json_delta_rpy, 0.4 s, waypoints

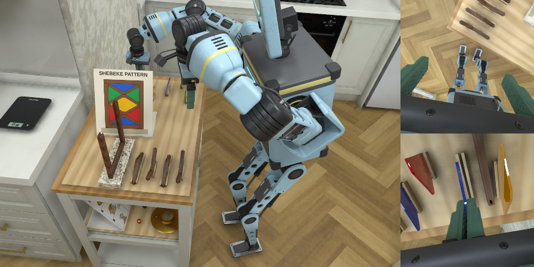R 546 -481 986, -2 -6 -100, 96 -27 0, 3. L 402 141 1324, 1 -1 -100, 0 -100 1, 110. Base. Camera 530 900 1919, -16 -69 -71, -98 19 4

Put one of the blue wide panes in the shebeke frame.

{"right": {"position": {"x": -63.2, "y": 6.8, "z": 145.6}, "rotation": {"roll": 0.0, "pitch": 0.0, "yaw": -8.0}, "grip": 0.00}, "left": {"position": {"x": 0.2, "y": -0.1, "z": 0.0}}}
